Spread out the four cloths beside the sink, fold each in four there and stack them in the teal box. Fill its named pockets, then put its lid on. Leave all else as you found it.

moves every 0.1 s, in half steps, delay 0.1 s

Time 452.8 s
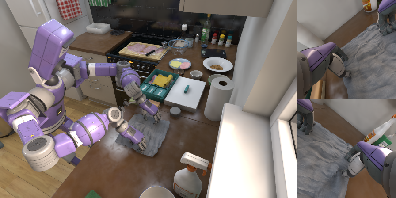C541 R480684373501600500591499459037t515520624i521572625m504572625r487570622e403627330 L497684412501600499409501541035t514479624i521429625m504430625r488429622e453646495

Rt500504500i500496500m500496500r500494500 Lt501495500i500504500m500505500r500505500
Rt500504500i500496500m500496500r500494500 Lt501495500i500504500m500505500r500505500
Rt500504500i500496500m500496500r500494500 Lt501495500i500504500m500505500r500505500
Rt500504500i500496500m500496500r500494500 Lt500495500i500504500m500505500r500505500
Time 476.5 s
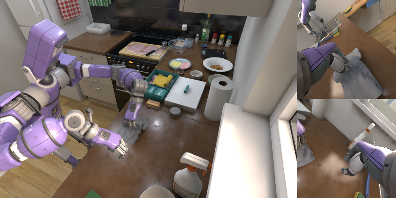C541 R462654348509600498598491480028t515525624i521569625m504569625r487569621e368620317 L471674399501600498538502592000t515463625i521450626m503452626r487453621e447642482

L497462492
L496462488496500503500e501476492
L494462487496500503500
L494466487496500503500
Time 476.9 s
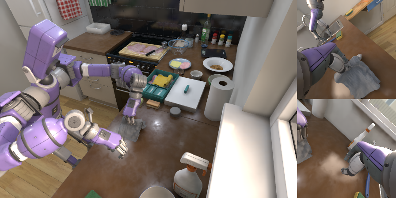C541 R462654348509600498598491480028t515525624i521569625m504569625r487569621e368620317 L471666397500600496538504592000t515463625i521450626m503452626r487453621e447638481

L494466487494500503500
L494468485492500503500
L494472485492500503500
L494476485492500503500
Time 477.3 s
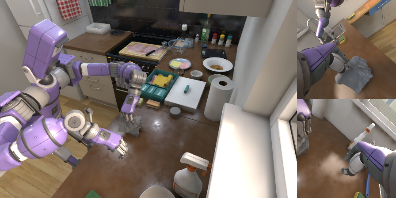C541 R462654348509600498598491480028t515525624i521569625m504569625r487569621e368620317 L469658394498600492538508592000t515463625i521450626m503452626r487453621e447635479

L496482486494500503500
L496486488494500501500
L497490492496500501500
hold
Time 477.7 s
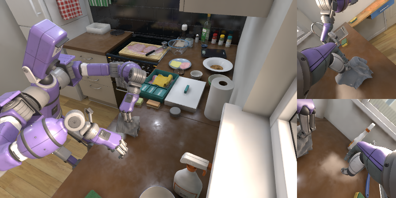C541 R462654348509600498598491480028t515525624i521569625m504569625r487569621e368620317 L468654391497599487538513591000t515463625i521450626m503452626r487453621e447634477

hold
hold
hold
hold
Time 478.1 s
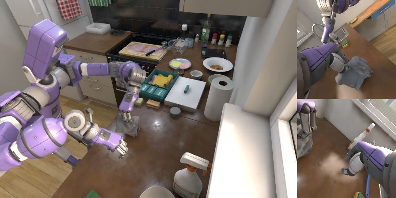C541 R462654348509600498598491480028t515525624i521569625m504569625r487569621e368620317 L468654390496599487538514591000t515463625i521450626m503452626r487453621e447634477

L500502500
hold
hold
hold
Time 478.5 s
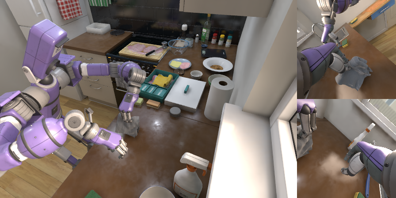C541 R462654348509600498598491480028t515525624i521569625m504569625r487569621e368620317 L468654390496599487538514591000t515463625i521450626m503452626r487453621e447634477

hold
hold
hold
hold
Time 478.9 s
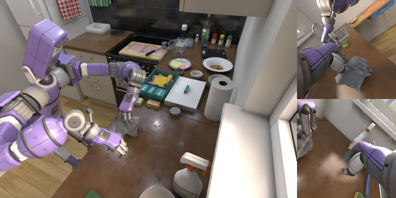C541 R462654348509600498598491480028t515525624i521569625m504569625r487569621e368620317 L468654390496599487538514591000t515463625i521450626m503452626r487453621e447634477

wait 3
L502500502
L503506504494500503500
L503512508488500504500
L506520513485500506500
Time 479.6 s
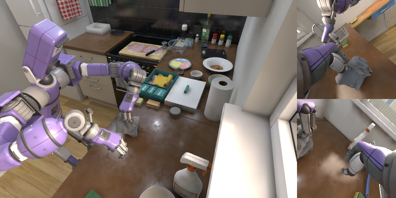C541 R462654347509600498598491480028t515525624i521569625m504569625r487569621e368620317 L468654390496599485538515591000t515463625i521450626m503452626r487453621e447635477

L509524519481500509500
L510526525481500509500
L510524529485500506500
L513522533487500506500
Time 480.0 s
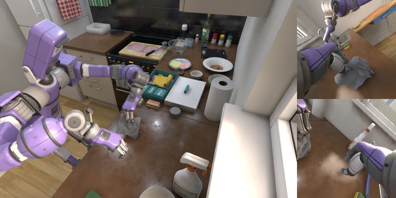C541 R462654348509600498598491480028t515525624i521569625m504569625r487569621e368620317 L470659394491596473537529588000t515463625i521450626m503452626r487453621e447643484

L515520534491502505500
L515520536494502503500e494512529
L515518534496500501500
L513520533
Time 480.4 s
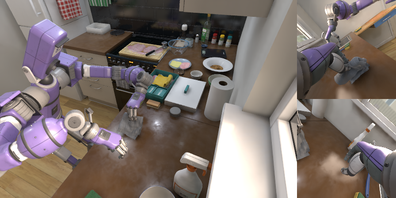C541 R462654348509600498598491480028t515525624i521569625m504569625r487569621e368620317 L473663401487593466536537586000t515463625i521450626m503452626r487453621e446649490

L512522531
L512524531
L512526531
L512526531
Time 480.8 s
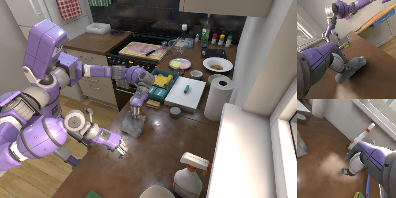C541 R462654348509600498598491480028t515525624i521569625m504569625r487569621e368620317 L475668408487593465536538585000t515463625i521450626m503452626r487453621e444651495

L512526531
L512526529502500500500
L512526529
L510526527502500500500
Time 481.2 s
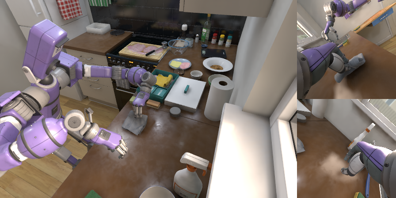C541 R462654348509600498598491480028t515525624i521569625m504569625r487569621e368620317 L478674415487593465536537586000t515463625i521450626m503452626r487453621e443654499

L510524525504500499500
L509520519
L506516515504500499500
L504512512
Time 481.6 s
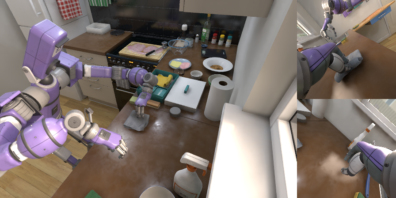C541 R462654348509600498598491480028t515525624i521569625m504569625r487569621e368620317 L480679420488594467536535586000t515463625i521450626m503452626r487453621e442655500

L503508508
L503506504
hold
L500500500
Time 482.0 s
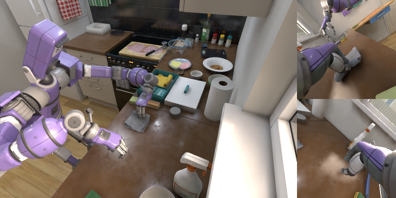C541 R462654348509600498598491480028t515525624i521569625m504569625r487569621e368620317 L481681422488594468536534587000t515463625i521450626m503452626r487453621e442656500

hold
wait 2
Lt505465482i498520490m502509494r500498501
Lt502485493i499502498m501495498r500491501
Lt501510499i500484501m499482500r499474502
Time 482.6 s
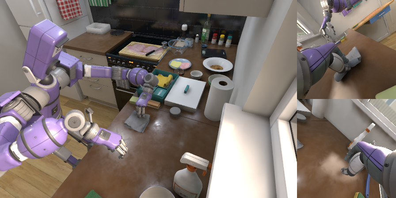C541 R462654348509600498598491480028t515525624i521569625m504569625r487569621e368620317 L481681422488594468536534587000t515463624i521449626m506450626r487452622e442656500

Lt499520500i500477500m498475501r500475500
Lt499525501i500477499m498478500
Lt499514501i500487499m500489499r501492498
Lt500504500
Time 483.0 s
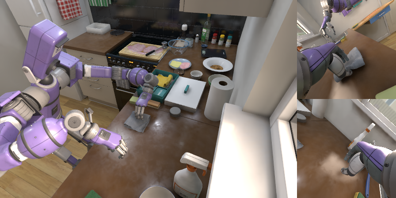C541 R462654348509600498598491480028t515525624i521569625m504569625r487569621e368620317 L481681422488594468536534587040t515481624i521426625m504425626r487426622e442656500

Li500501500
Li500501500
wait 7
L501496504502500498500t500503500i500497500m500497500r500497500
L503490508504500497500
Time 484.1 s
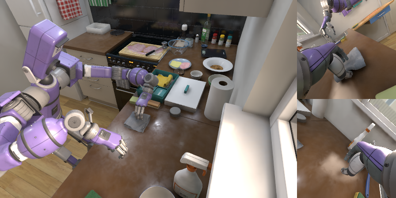C541 R462654348509600498598491480028t515525624i521569625m504569625r487569621e368620317 L481681422488594468536534587043t515482624i521425625m504424625r488424621e442656500

L506484511508500497500
L506480511510500497500e505474505
Re496490501 L503474508511500494500
L500472502513500494500
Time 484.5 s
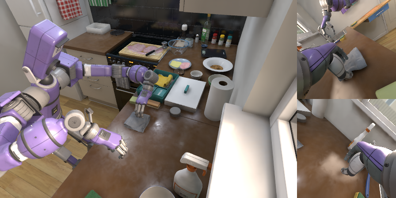C541 R462655348509600498598491480028t515525624i521569625m504569625r487569621e368620317 L482677424491596474537528589048t515485624i521422625m504421625r488421621e443652501

L498472498513500494500
L497474494513500494500
L497476492512500496500
L497478490510500497500
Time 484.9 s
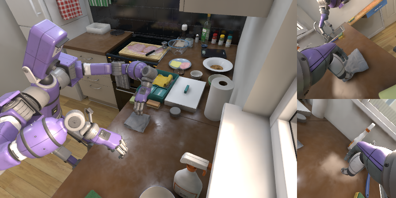C541 R462654348509600498598491480028t515525624i521569625m504569625r487569621e368619317 L482671424495598483538517591048t515485624i521422625m504421625r488421621e444646500

L497486492508500497500
L497490494
L497494496502500500500
hold
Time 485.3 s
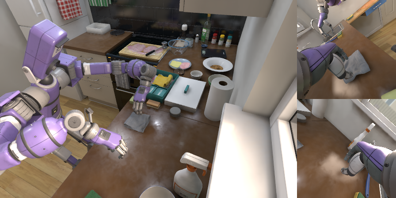C541 R462654348509600498598491480028t515525624i521569625m504569625r487569621e368619317 L481668422497599488538512592048t515485624i521422625m504421625r488421621e445643498

L500500500
hold
Lt500497500i500502500m500503500r500503500
L500504502t500496500m500501500r500505500
L501510504t501483498i500509499m500504499
L501516506500498500500t500499500i500501500m499500500
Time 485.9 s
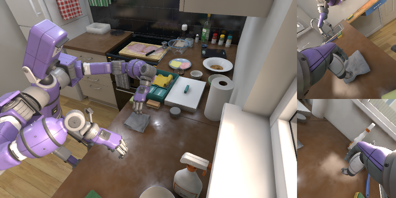C541 R462654348509600498598491480028t515525624i521569625m504569625r487569621e368619317 L481668423497599488538512592044t515483624i521423625m504423625r488423621e445643498

L501520508t501488498i500507499m500505499
L501526508498498500500t500506501i500498501m500502501
L501528506
L501532506496500501500
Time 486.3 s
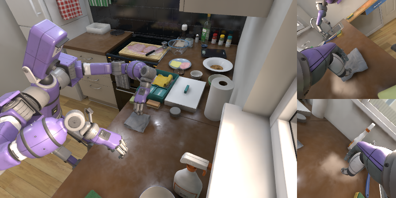C541 R462654348509600498598491480028t515525624i521569625m504569625r487569621e368619317 L481673424497599487537513592030t516473623i521429625m504427625r488426621e444646500

L501530504496500501500i500499500
L501530504496500503500
L500528502496500503500
L498522498
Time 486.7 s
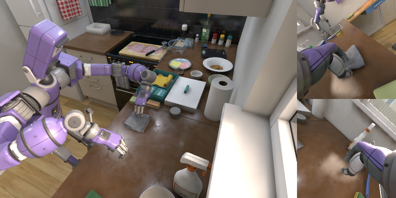C541 R462654348509600498598491480028t515525624i521569625m504569625r487569621e368619317 L481679425496599485537515592039t515480624i521426626m504426626r488426621e443650501

L497514494498500500500
L497508492
L497506492
L497504494
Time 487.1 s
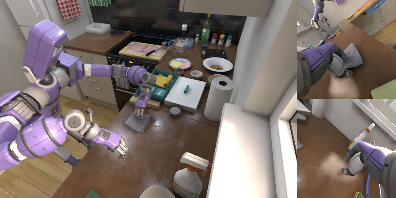C541 R462654348509600498598491480028t515525624i521569625m504569625r487569621e368619317 L481683424495598483537517591039t515480624i521426626m504426626r488426621e443652501

hold
Lt500498500
hold
Lt500497500i500503500m500503500r500502500
Lt500495500i500506500m500506500r500505500
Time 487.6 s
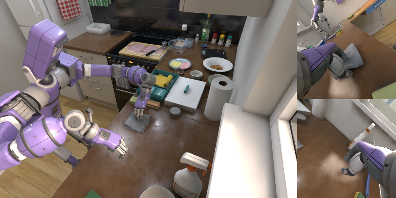C541 R462654348509600498598491480028t515525624i521569625m504569625r487569621e368619317 L481683424495599484537517591039t515481624i521427626m504427626r488426621e443652501

Lt500495500
Lt500495500i500506500m500506500r500504500
Lt500496500i500506500m500506500r500504500
Lt500496500i500506500m500506500r500504500
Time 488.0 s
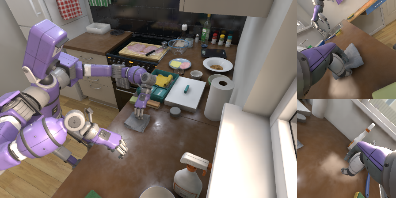C541 R462654348509600498598491480028t515525624i521569625m504569625r487569621e368619317 L481683423495599484537517591028t515476624i521433626m504434626r488431621e443652501

Lt500496500i500506500m500506500r500504500
Lt500495500i500506500m500506500r500504500
Lt500495500i500506500m500506500r500504500
Lt500495500i500506500m500506500r500504500
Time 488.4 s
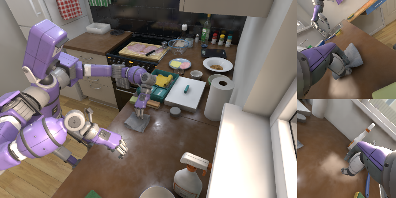C541 R462654348509600498598491480028t515525624i521569625m504569625r487569621e368619317 L481683423495599484537517591016t515472624i521441626m504441626r488436621e443652501

Lt500495500i500506500m500506500r500504500
Lt500495500i500507499m500506499r500504500
Lt500495500i500507499m500506499r500505500
Lt500495500i500506499m500506500r500505500
